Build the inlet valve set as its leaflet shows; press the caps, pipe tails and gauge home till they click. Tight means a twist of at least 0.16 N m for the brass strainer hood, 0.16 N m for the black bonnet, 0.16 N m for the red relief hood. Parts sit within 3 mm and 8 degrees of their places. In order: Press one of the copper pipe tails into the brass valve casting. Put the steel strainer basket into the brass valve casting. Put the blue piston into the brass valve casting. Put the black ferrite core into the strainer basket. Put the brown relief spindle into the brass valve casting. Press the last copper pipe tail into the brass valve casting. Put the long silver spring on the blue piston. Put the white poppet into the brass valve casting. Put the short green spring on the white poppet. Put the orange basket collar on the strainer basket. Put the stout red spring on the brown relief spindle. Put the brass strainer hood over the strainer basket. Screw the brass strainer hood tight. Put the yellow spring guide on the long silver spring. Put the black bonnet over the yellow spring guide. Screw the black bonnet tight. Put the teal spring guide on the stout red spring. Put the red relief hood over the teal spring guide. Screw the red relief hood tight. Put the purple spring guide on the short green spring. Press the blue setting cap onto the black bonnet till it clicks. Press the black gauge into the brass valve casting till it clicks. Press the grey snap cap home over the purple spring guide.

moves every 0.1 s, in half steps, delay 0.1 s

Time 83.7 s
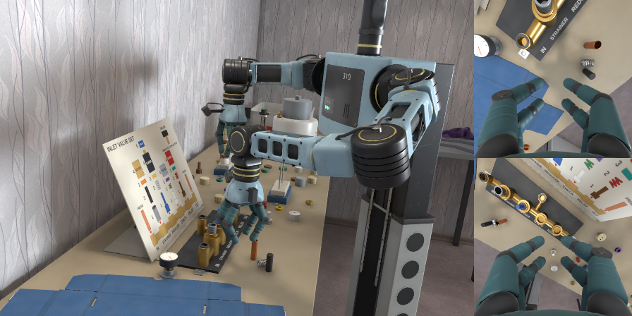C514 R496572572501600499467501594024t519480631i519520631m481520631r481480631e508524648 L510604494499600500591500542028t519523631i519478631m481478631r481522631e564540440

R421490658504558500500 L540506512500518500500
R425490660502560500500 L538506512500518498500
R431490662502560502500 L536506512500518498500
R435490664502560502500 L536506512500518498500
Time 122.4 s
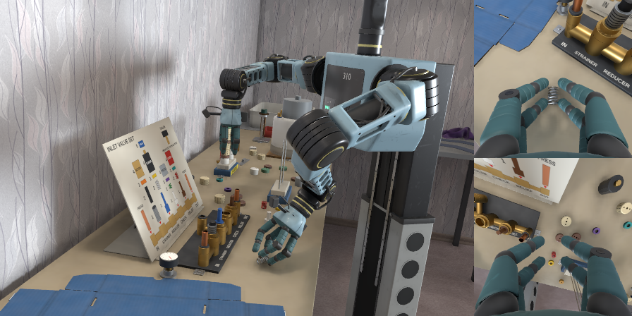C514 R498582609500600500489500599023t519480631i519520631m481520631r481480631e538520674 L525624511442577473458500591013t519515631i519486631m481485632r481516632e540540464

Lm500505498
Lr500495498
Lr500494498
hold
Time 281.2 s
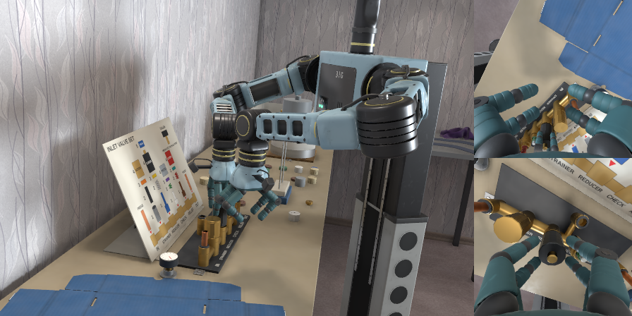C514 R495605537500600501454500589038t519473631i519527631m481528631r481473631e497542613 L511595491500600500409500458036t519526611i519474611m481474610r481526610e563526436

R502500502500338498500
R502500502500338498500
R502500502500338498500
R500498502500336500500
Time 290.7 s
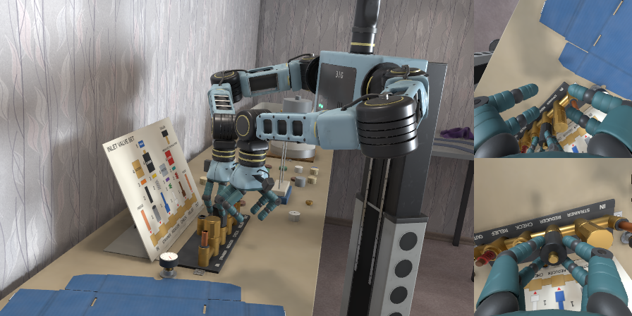C514 R495605537500600500453500412023t519481631i519521631m481520631r481481631e494534612 L511595491500600500409500458036t519526611i519474611m481474610r481526610e563526436

R502500502500618500500t500526487i500463478m500462478r500537478
R502500502498632500500t500529484i500458471m500458472r500541471
R502498502498638502500t500525487i500462475m500462476r500538475
R502496502500640500500t499523488i500463476m500464477r500537476
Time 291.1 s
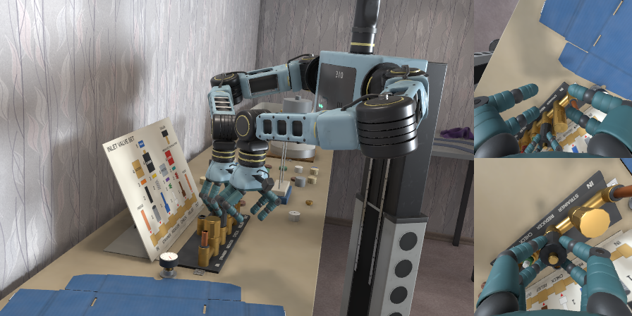C514 R495606537500600500411500454015t520485629i519516630m481516630r481485630e495536613 L511595491500600500409500458036t519526611i519474611m481474610r481526610e563526436

R502496502500642500500t499522489i500465478m500465478r500535478e508526504
R502496502500642500500t499521490i500466479m500466480r500534479
R502496502500642500500t499520490i500466480m500467480r500533480
R502498502500642500500i500467480m500468481
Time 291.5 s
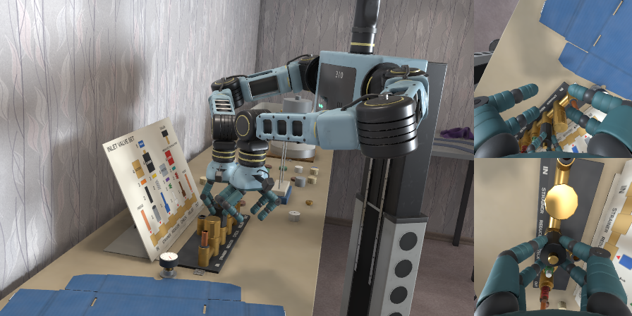C514 R495606537500600500404500528015t520485629i519517630m481516630r481485630e496540613 L511595491500600500409500458036t519526611i519474611m481474610r481526610e563526436

R502498502500642500500
R502496502500642500500t499520491i500467481
R502496504500642500500
R502496504500642500500
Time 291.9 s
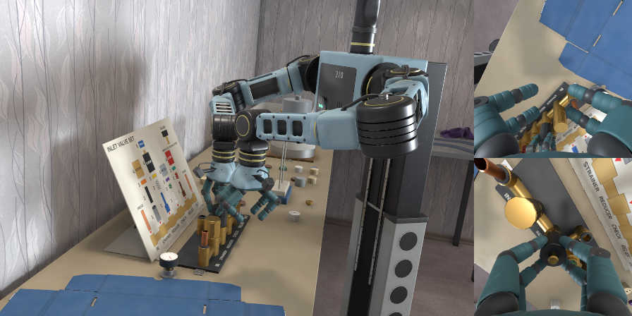C514 R495606537501600500450500587015t520485629i519517630m481516630r481485630e498544614 L511595491500600500409500458036t519526611i519474611m481474610r481526610e563526436

R502498504500642500500
R502498504500642500500t499519491i500468482m500469482r500532481
R502498504500642500500
R502498504502642500500
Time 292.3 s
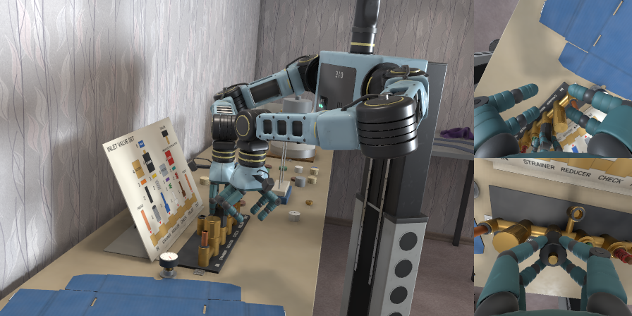C514 R495606537501600499524500597015t520485629i519517630m481516630r481484630e499547614 L511595491500600500409500458036t519526611i519474611m481474610r481526610e563526436

R502496504502642500500
R502498504502642500500
R502496504500642500500
R502496504500642500500e520534496
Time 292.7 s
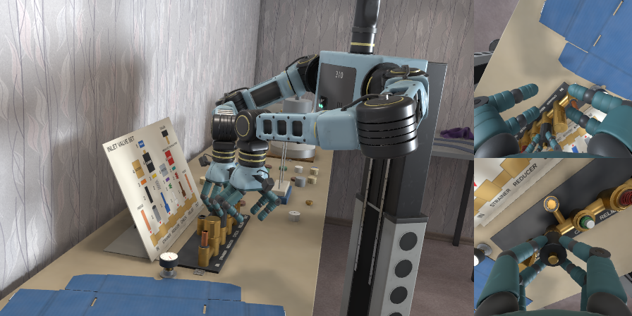C514 R495606537500600500584500554015t520485629i519517630m481516630r481484630e501552614 L511595491500600500409500458036t519526611i519474611m481474610r481526610e563526436

R502498504500642500500
R502498504500642500500
R502498504500642500500
R502496504500642500500
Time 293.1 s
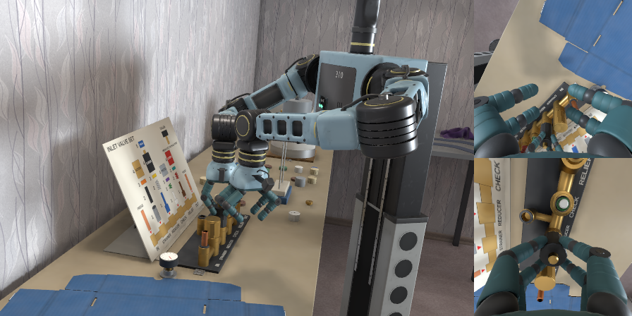C514 R495606537500600500598500480015t520485629i519517630m481516630r481485630e505557613 L511595491500600500409500458036t519526611i519474611m481474610r481526610e563526436

R502498502500642500500
R502496502500636500500
R502498502500462500500
Rt498520490i500468481m500472484r500529482
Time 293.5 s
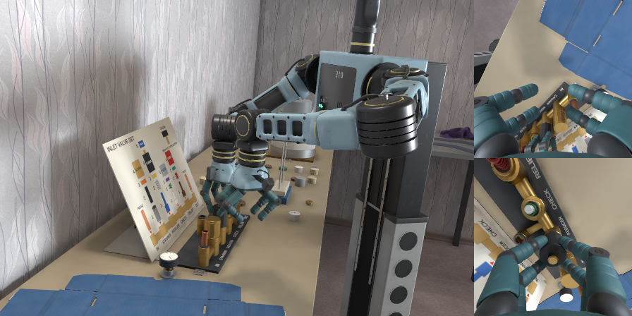C514 R495606537500600500563500422018t520483629i519517630m481513629r481488629e508561612 L511595491500600500409500458036t519526611i519474611m481474610r481526610e563526436

Rm500475486r500527484
hold
hold
R502498506500508500500t497519491i500467481m500477487r500527484
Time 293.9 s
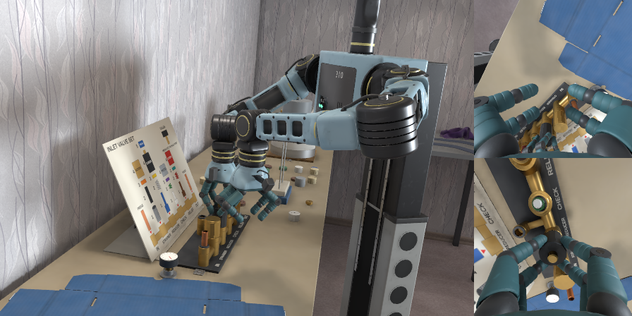C514 R495606537500600500587500451017t521484629i519518630m481512629r481487629e506558613 L511595491500600500409500458036t519526611i519474611m481474610r481526610e563526436

R502498506500524500500i500468482m500478488r500526485
R502498506498536500500
R504500506498540502500
R504500506500530502500
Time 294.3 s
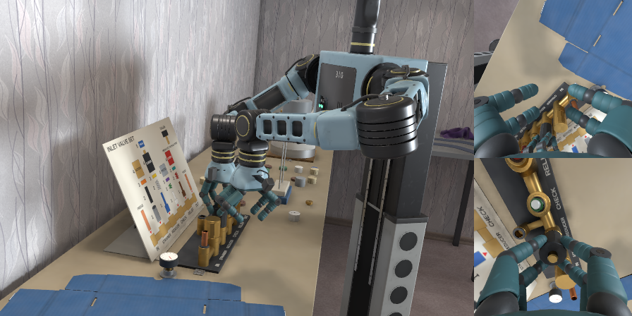C514 R495606537501600500580499440018t521484629i519518630m481513629r481487629e506559613 L511595491500600500409500458036t519526611i519474611m481474610r481526610e563526436

hold
R504498506500508500500
hold
hold
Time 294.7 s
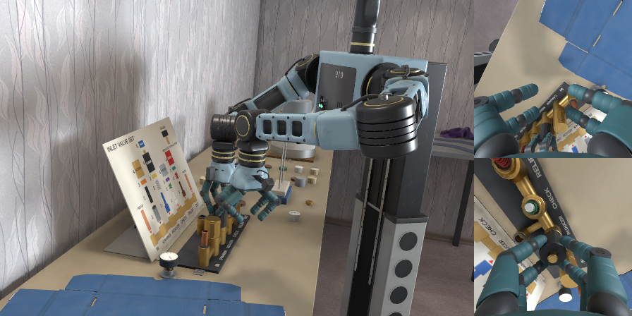C514 R495606537500600500574500433018t521484629i519518630m481513629r481487629e507560613 L511595491500600500409500458036t519526611i519474611m481474610r481526610e563526436

hold
R502498504
Ri501468482m501478489r501525486
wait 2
Rt499512495i500479491m500486494r500516492
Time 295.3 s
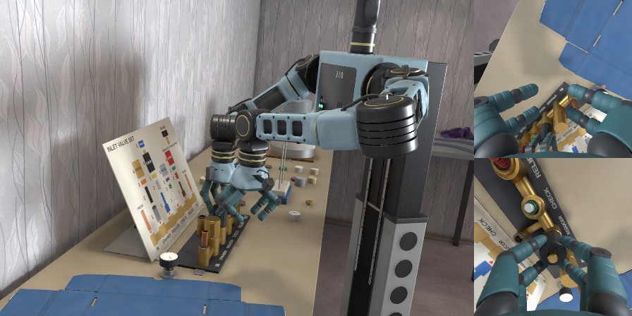C514 R495606537500600500574500432021t521483629i519520631m481515629r481486630e507560612 L511595491500600500409500458036t519526611i519474611m481474610r481526610e563526436

R504498506t500502499i500496499m500498499r500503499
Rt500498500i500502500m500502500r500498500
R504496506t500496500i500504500m500503500r500496500
R504480506t499492501i500507500m500509501r500489501
R504464506t499490501i500508500m500512501r500486501
R504448506t497491501i500506500m500513501r500486501
R502448504t498496501i500502500m500508501r500493500e484476496
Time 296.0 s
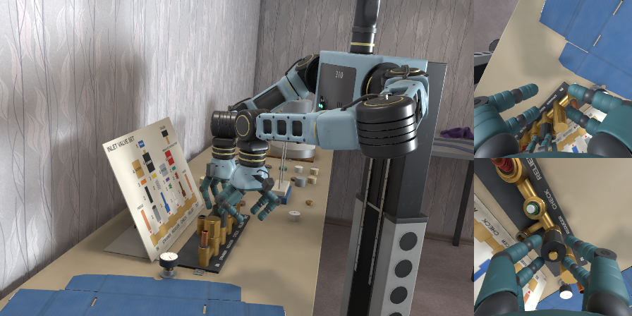C514 R495602538500600499573500432038t520473630i519527631m481525630r481474631e506558613 L511595491500600500409500458036t519526611i519474611m481474610r481526610e563526436

R502460500t499500501m500503501r500498500e486480498
Re490484498
Rt500501500m500499500
hold
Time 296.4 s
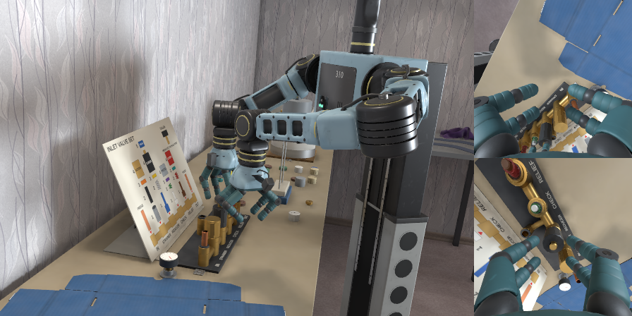C514 R495597537500600500573500432038t519473631i519528631m481528631r481472631e504556612 L511595491500600500409500458036t519526611i519474611m481474610r481526610e563526436

hold
hold
R508488522500494500500e492488522
R516474546500488500500e484472546
R528456578500482500500e478450580
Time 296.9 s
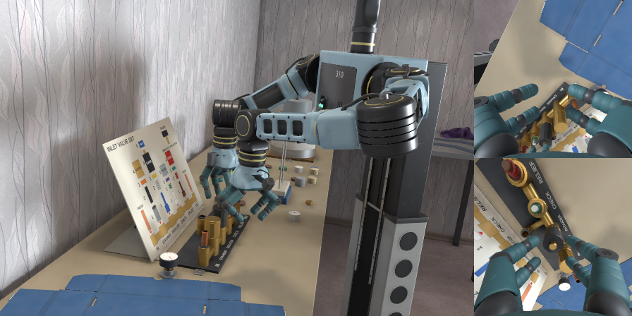C514 R495596538500600500574500433038t519473631i519527631m481528631r481472631e503554615 L511595491500600500409500458036t519526611i519474611m481474610r481526610e563526436

R537442602500476500500e479434602
R543434622500470500500e489426618
R547430628502468500500e503432622
R547434622502468498500
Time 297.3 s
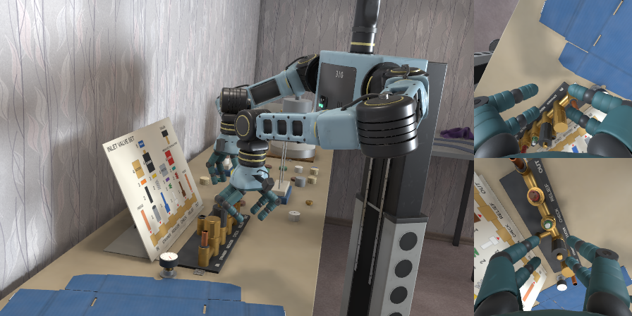C514 R500588554499600499582500443038t519473631i519527631m481528631r481472631e501544632 L511595491500600500409500458036t519526611i519474611m481474610r481526610e563526436

R541440608502472498500
R532454582502478498500
R522468556504486498500
R514482532
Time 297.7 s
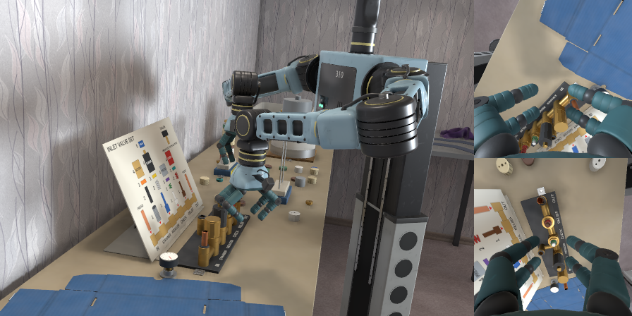C514 R506579569499600499590500456038t519473631i519527631m481528631r481472631e505538646 L511595491500600500409500458036t519526611i519474611m481474610r481526610e563526436

R508492516502496498500
hold
hold
hold
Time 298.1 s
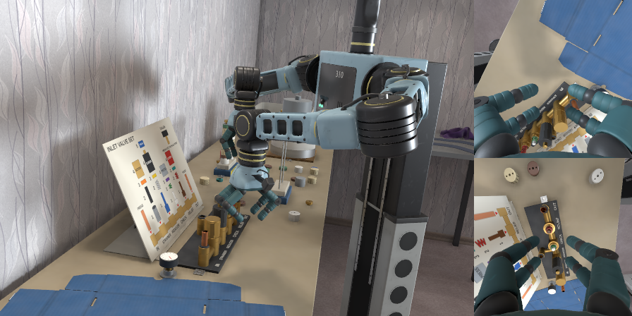C514 R507577572500600500591500458038t519473631i519527631m481528631r481472631e506537647 L511595491500600500409500458036t519526611i519474611m481474610r481526610e563526437

hold
B500498498
B499491493
B498482486
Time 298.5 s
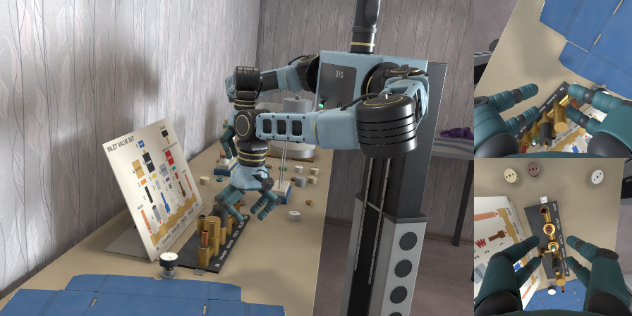C514 R507577573500600500590500457038t519473631i519527631m481528631r481472631e506537649 L510595492500600500409500459036t519526611i519474611m481474610r481526610e561526438

B497472479
B496463472
B495455465
B494448460
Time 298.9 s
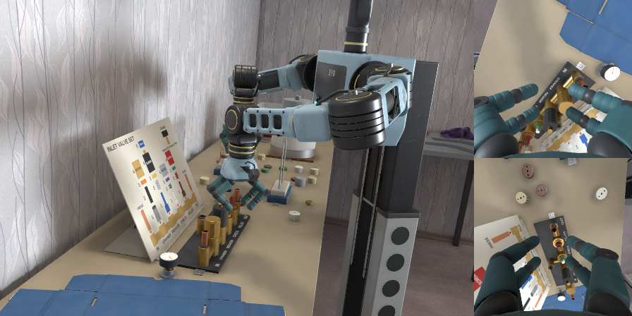C514 R507577596500600500587500450038t519473631i519527631m481528631r481472631e512537671 L503595515500600500406500466036t519526611i519474611m481474610r481526610e549526456

B493443456
B492439453
B491436450
B491435449
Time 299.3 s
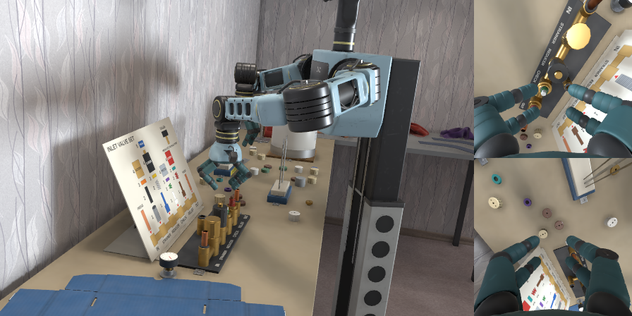C514 R510577633500600500579500438038t519473631i519527631m481528631r481472631e525537707 L495595553500600500402500480036t519526611i519474611m481474610r481526610e533526489

B491435449
B491437451
B492440453
B493445457
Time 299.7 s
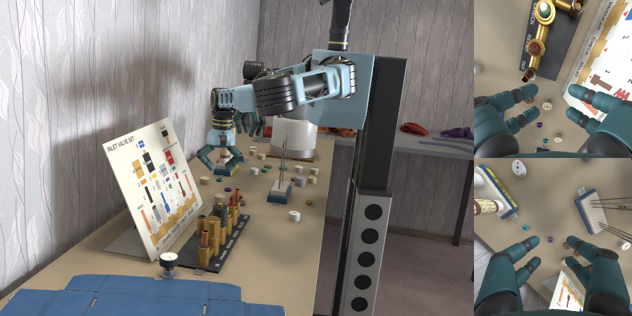C514 R519577673500600499569500428038t519473631i519527631m481528631r481472631e545537743 L492595596500600500400500494036t519526611i519474611m481474610r481526610e521526525

B494450461
B495457467
B496466473
B497475480
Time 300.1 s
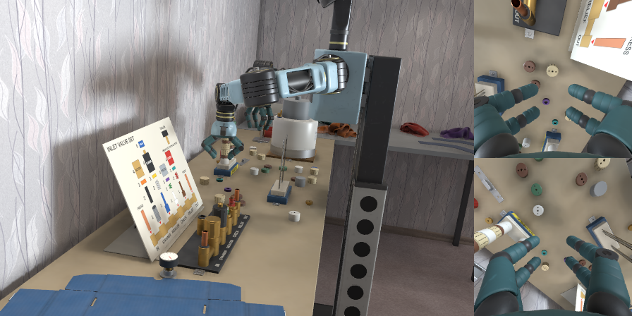C514 R529577699500600499561499421038t519473631i519527631m481528631r481472631e561537765 L494594625500600500400500504036t519526611i519474611m481474610r481526610e515526552

B498484488
B499493495
hold
hold
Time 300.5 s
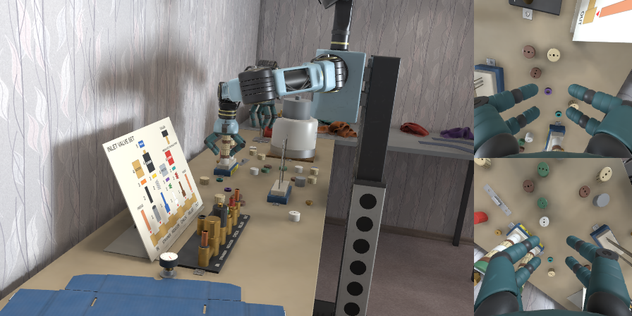C514 R531577704500600500559500420038t519473631i519527631m481528631r481472631e565537770 L495595631500600500400500507036t519526611i519474611m481474610r481526610e515526558

hold
hold
hold
R510486518 L502508518
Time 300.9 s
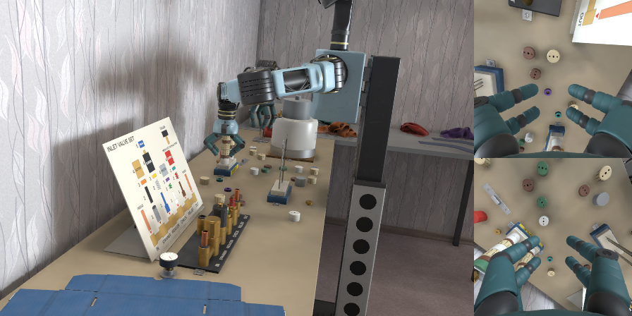C514 R531577703500600500559500420038t519473631i519527631m481528631r481472631e565537770 L495595631500600500400500507036t519526611i519474611m481474610r481526610e514526558

R512478538 L500518534
R510492574 L498530556
R499516608 L498538574
R479540630 L496544590
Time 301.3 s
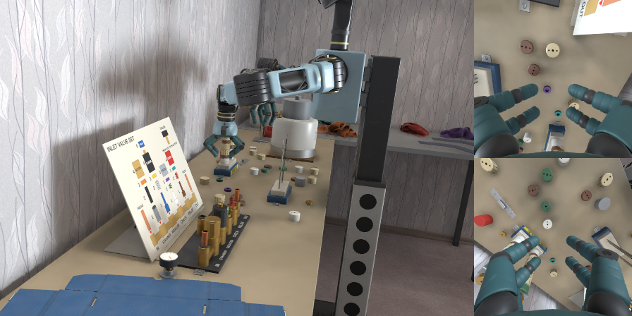C514 R532576712500600499559500420038t519473631i519527631m481528631r481472631e574534775 L494599637500600500400500507036t519526611i519474611m481474610r481526610e511529564

R459552636 L495548600
R437558632 L495552604
R421560626 L493556606
R407562617 L495558606502498500500
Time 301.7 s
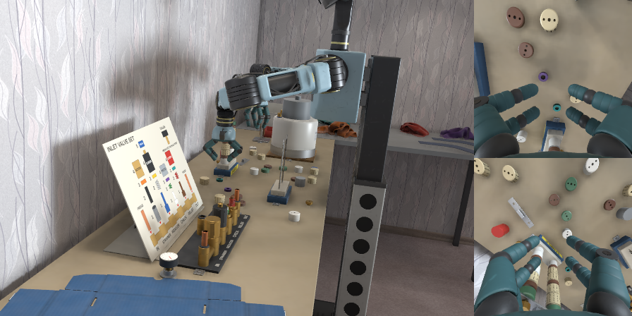C514 R523585733501600499559499420038t519473631i519527631m481528631r481472631e585532779 L493607653500600499400500507036t519526611i519474611m481474610r481526610e505534580

R401564611 L495558606
R397568605 L495556600502498502500
R395574597502498502500 L495554592
R402580585 L498550576
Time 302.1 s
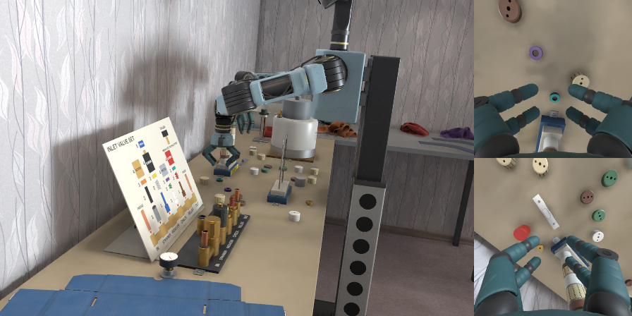C514 R508595750501600499560498420038t519473631i519527631m481528631r481472631e579535777 L492616669501600499400501506036t519526611i519474611m481474610r481526610e505540597

R412582570 L498546562
R434576550 L498540544
R456566530 L498532530
R476552514 L500524518
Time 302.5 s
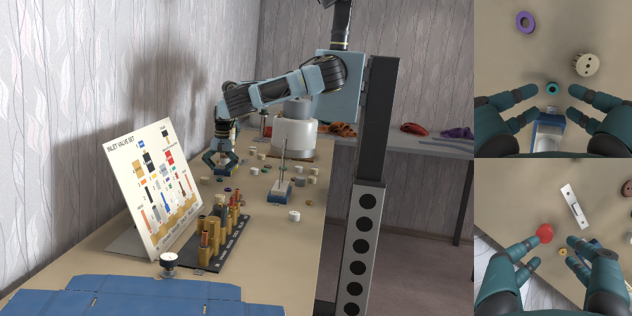C514 R496608760501600499560498420038t519473631i519527631m481528631r481472631e571541772 L492623678500600500400500506036t519526611i519474611m481474610r481526610e507544607

R488538502 L502518508
R496522498 L502512502
hold
hold
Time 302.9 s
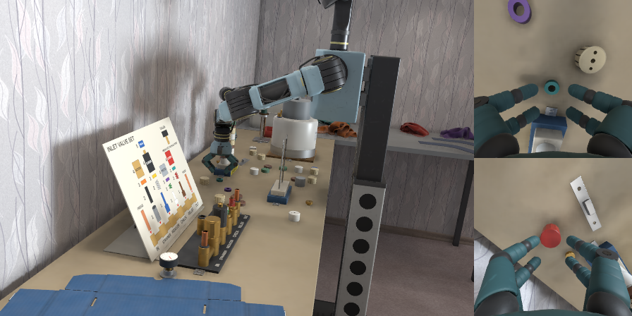C514 R494613761500600499560499420038t519473631i519527631m481528631r481472631e569542770 L492625679500600500400500506036t519526611i519474611m481474610r481526610e507545608

hold
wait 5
R500498494
hold
hold
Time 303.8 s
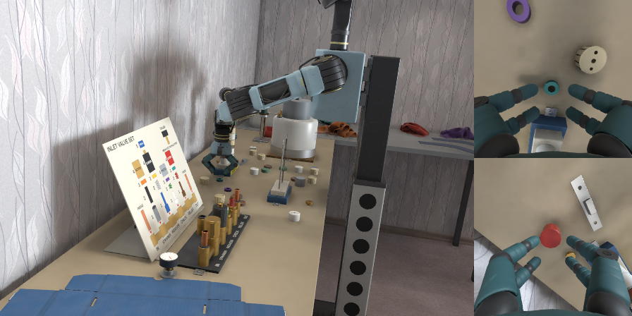C514 R494613761500600499560500420038t519473631i519527631m481528631r481472631e569543770 L492625679500600500400500506036t519526611i519474611m481474610r481526610e507545608

hold
hold
R506512504502502500500 L504516510
R508526510 L506532520
R508538512 L508542526
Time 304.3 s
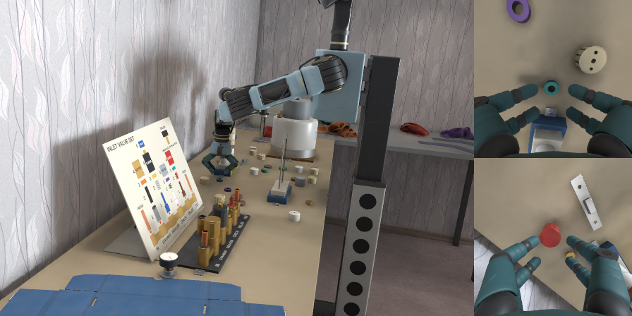C514 R494614761500600500560500420038t519473631i519527631m481528631r481472631e569543770 L492627680500600500400500505036t519526611i519474611m481474610r481526610e508546610

R506542508 L506540522500500500500
R504538502 L504534514
R502530498 L502528506
hold
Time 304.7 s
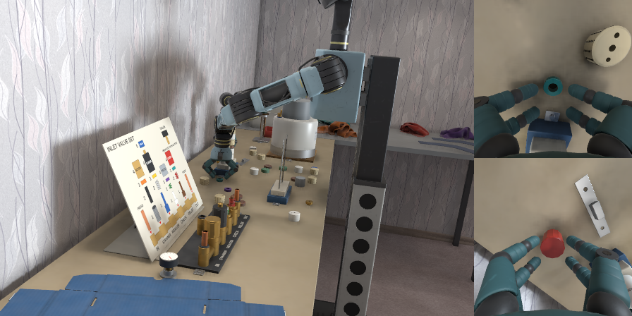C514 R495620763500600500560500420038t519473631i519527631m481528631r481472631e569545769 L492633684500600500400500505036t519526611i519474611m481474610r481526610e511549615

R502508498
L502504498
hold
hold
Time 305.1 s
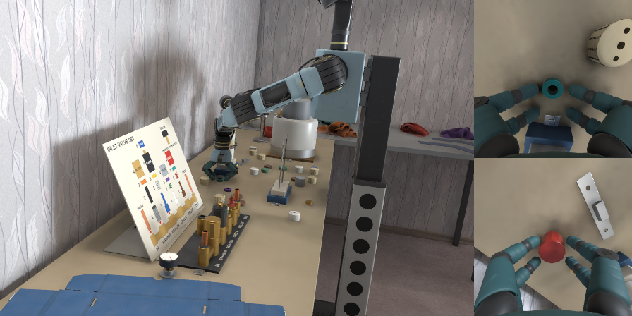C514 R495622763500600500560500420038t519473631i519527631m481528631r481472631e568546768 L492634684500600500400500506036t519526610i519474610m481474610r481526610e511549616

Li500499500
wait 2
R500498500t500510500i500489500m500489500r500511500 Lt500496499i500504499m500504499r500496499
R500498502t500511497i500484496m500484496r500516496 L502504498
Rt500503500i500497500m500497500r500503500
Rt500503501i500496501m500496501r500503501 Lt500495500i500505500m500505500r500495500
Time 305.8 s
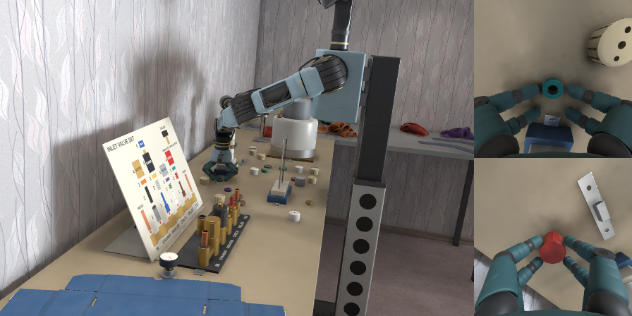C514 R495622763500600500559500420021t519481630i519519630m481519630r481481630e568546768 L492634684500600500400500506030t519523609i519477609m481477609r481523609e511550616

Rt500514495i500479492m500479492r500521492 Lt500495500i500505500m500505500r500495500
Rt500531484i500457472m500457472r500543473 Lt500495500i500505500m500505500r500495500
Rt500536475i500451456m500451456r500549457 Lt500500499i500500501m500505500r500495500
Rt499530482i500456465m500457466r500544466 Lt500501500i500499500m500505500r500495500
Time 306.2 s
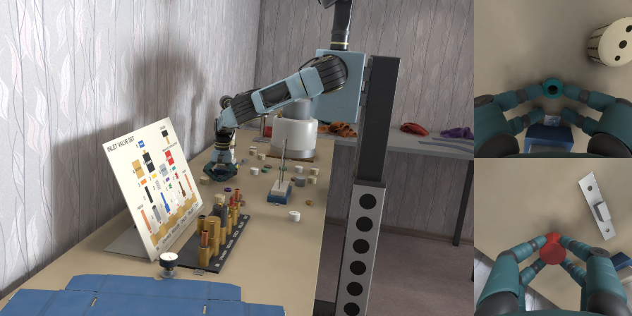C514 R495622763500600500559500420015t520485629i519516630m481515630r481484630e568546768 L492634684500600500400500506022t519519609i519480609m481482609r481518609e511550616

R502498498t498525486i500460471m500461472r500540472 Lm500505500r500495500
R502492498t498522488i500462474m500463475r500538475 L502498496m500505500r500495500
R502466498t498522489i500464476m500465476r500536476 L502484488m500505500r500495500
R502432496500498500500t498521489m500465477r500535477 L504466476m500505500r500495500
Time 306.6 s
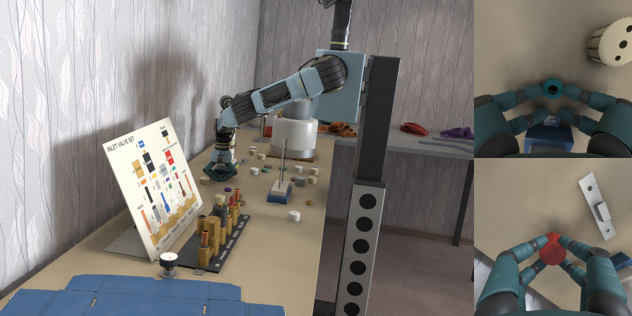C514 R495622763500600500560500420014t520485628i519516630m481515630r481484630e569545769 L492634684500600500400500506024t519520609i519480609m481487609r481513609e511550615

R500392494500494500500t498521490i500465477m500466478r500535478 L506452452m500505500r500495500
R500362488500488500500i500465478 L510446428m500505500r500495500
R498342482500478500500e500444520 L513448402m500505500r500495500e473464398
R494334474500468500500 L515450386t500498499i500503499m500501499r500499499
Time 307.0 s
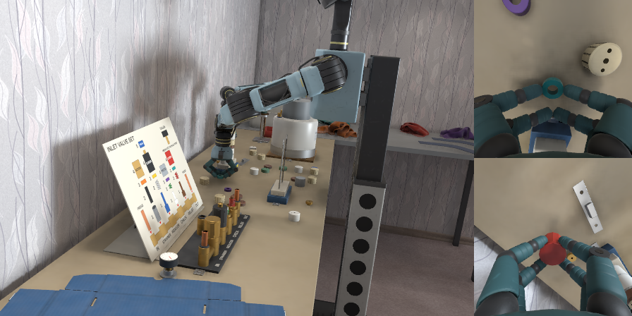C514 R495606762500600500562500422014t520485629i519516630m481515630r481484630e570539772 L493628677499600500400499505025t519520609i519479609m481493609r481507609e507546604

R490332462500450500500t498520490i500466478m500467479r500534479 L517454376t500497498i500505498m500502497r500498497
R486336450500434498500 L517456372m500502497r500498497
R484352438500416498500i500466479 L517460370t500497499
R482370430500404498500 L517460368
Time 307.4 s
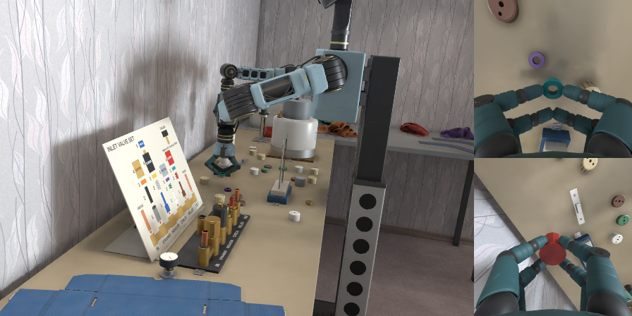C514 R493580757499600500581501441014t520485629i519516630m481515630r481484630e567531773 L495621658499600501400499505022t519519608i519481609m481494608r481506608e506540584

R480396424500396498500 L517462368
R480418422500394500500 L519462368
R480438422500394500500 L519464368
R482454422500394500500e454470472 L519464368
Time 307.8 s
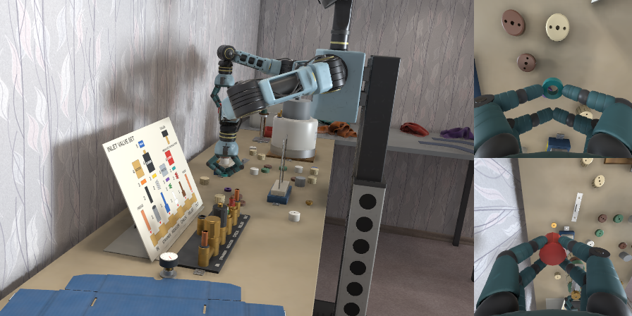C514 R489564745500600500600500492015t520485629i519516630m481515630r481484630e559526769 L497615638499600501400499506021t519518609i519481609m481494608r481506608e512534564

R482468424500394500500e456466472 L517464368
R484478424500392500500 L517464368
R486486424500392500500 L517464368
R486490424500392500500 L517464370
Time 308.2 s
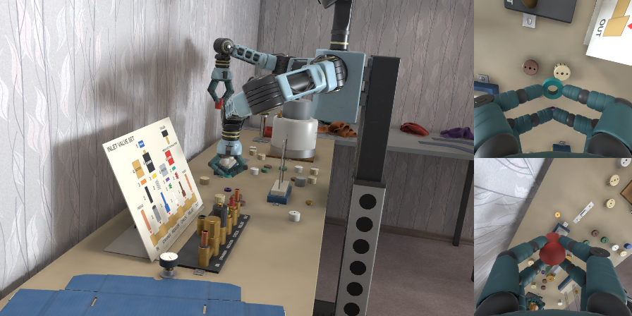C514 R486559733500600500588500548015t520485629i519516630m481515630r481484630e553522765 L500609618499600501400499506021t519518609i519481609m481494608r481506608e525528547

R488494422500394500500 L519466370
R488494422500394500500 L519470370
R490496422500394500500 L519476372
R490496424500392500500e466478464 L517484376
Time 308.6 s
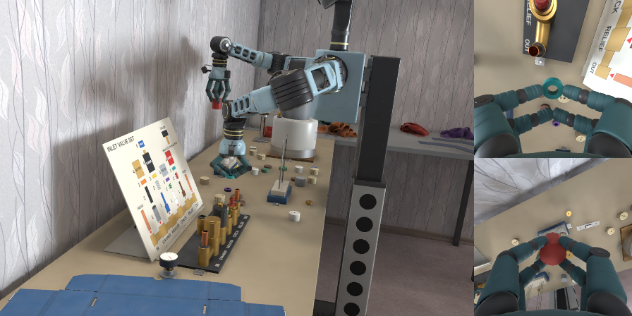C514 R484558721500600501547499588015t520485629i519516630m481515630r481484630e547521759 L502604598500600501400500506021t519518609i519481609m481494608r481506608e543522535

R492496424498392500500e466474462 L515494390
R492496426498392500500e468480460 L513502408
R494496424498394500500t499519491i501466479m501467479r501534479 L510512430
R494496428500396500500 L508518452
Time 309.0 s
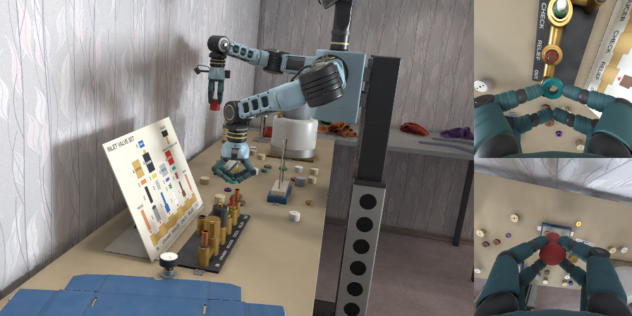C514 R482557709500600501490499600015t520485629i519516630m481515630r481484630e542518753 L504603581500600501400500506021t519518609i519481609m481494608r481506608e555518531

R496496436500410500500 L506520472
R498498450500428500500 L504520486498500500500
R500498470498456502500
R502498486498476502500
